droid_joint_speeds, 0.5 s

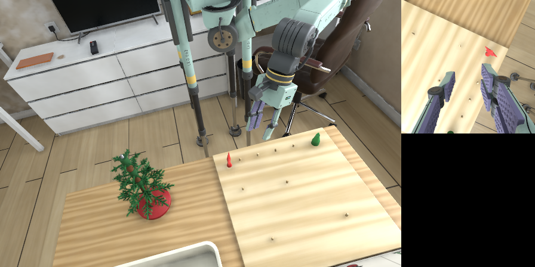R joints -71 107 75 121 62 74 16, 641 -33 207, 12 -31 -94, -93 -37 0, 40. Torso joints 613. Camera 1044 -230 718, -66 5 -75, 25 96 -15

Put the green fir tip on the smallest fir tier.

[-0.33, 0.02, 0.25, 0.00, 0.20, 0.12, 0.00, 0.67, 0.000]
